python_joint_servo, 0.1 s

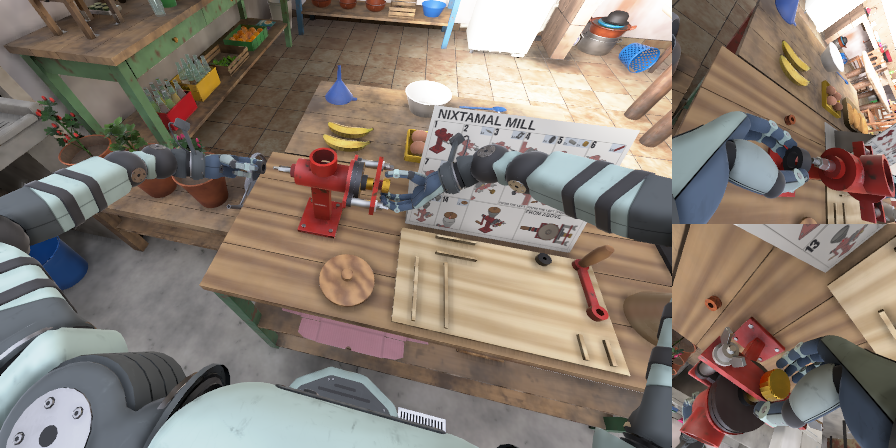R joints 111 28 47 82 -1 -47 96, 553 -1 170, 0 100 0, -15 0 -99, 44, tips 12 11 104, 18 68 106, 3 68 105, -10 68 102. L joints 101 73 61 83 11 -48 15, 543 307 168, 0 -100 0, -77 0 64, 21, tips 13 -21 104, 21 -55 105, 6 -55 106, -9 -36 46. Torso joints 684. Base. Camera 126 18 606, 56 13 -82, 23 -97 0
right.servo_j([1.938, 0.482, 0.817, 1.425, -0.014, -0.829, 1.669])
right.gripper.move(0.044)
right.move_thumb(0.012, 0.011, 0.104)
right.move_index(0.018, 0.068, 0.106)
right.move_middle(0.003, 0.068, 0.105)
right.move_ring(-0.010, 0.068, 0.102)
left.servo_j([1.770, 1.282, 1.061, 1.449, 0.187, -0.834, 0.267])
left.gripper.move(0.021)
left.move_thumb(0.013, -0.021, 0.104)
left.move_index(0.021, -0.055, 0.105)
left.move_middle(0.006, -0.055, 0.106)
left.move_ring(-0.009, -0.036, 0.046)
torso.move(0.684)
base.move(0.000, 0.000, 0.000)

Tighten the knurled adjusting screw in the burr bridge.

right.servo_j([2.014, 0.521, 0.731, 1.604, -0.080, -0.520, 1.420])
right.move_thumb(0.013, 0.010, 0.105)
right.move_middle(0.003, 0.069, 0.105)
left.servo_j([1.770, 1.283, 1.061, 1.450, 0.187, -0.834, 0.267])
left.gripper.move(0.006)
left.move_thumb(0.015, -0.038, 0.099)
left.move_index(0.019, -0.046, 0.102)
left.move_middle(0.005, -0.047, 0.103)
